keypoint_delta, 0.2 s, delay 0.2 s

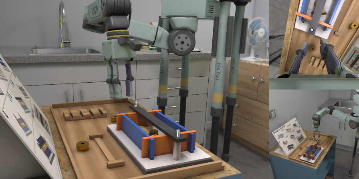R -31 184 785, 10 99 -11, -75 0 -67, 38. Base. Camera 1095, 0 22 98, 100 -2 0

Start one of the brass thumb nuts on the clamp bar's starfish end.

R489541523474502530482502522 B500500500
